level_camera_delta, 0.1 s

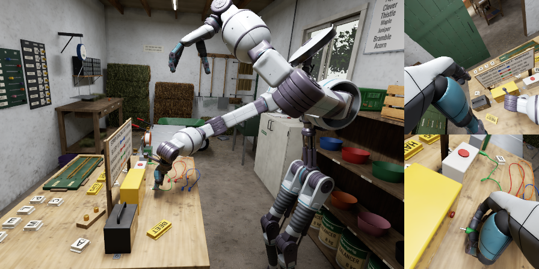R -207 611 1064, -16 95 -27, -8 26 96, 0, tips 24 44 133, 29 69 135, 9 56 78. L -48 -12 950, 0 100 0, 97 0 23, 119, tips 21 14 152, 30 -130 154, 6 -130 154. Base. Camera 643, 2 26 96, 100 -6 0

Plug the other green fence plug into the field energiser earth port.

R484501500500500501500t505524486i503478485m500500500 L501500500 B500500500
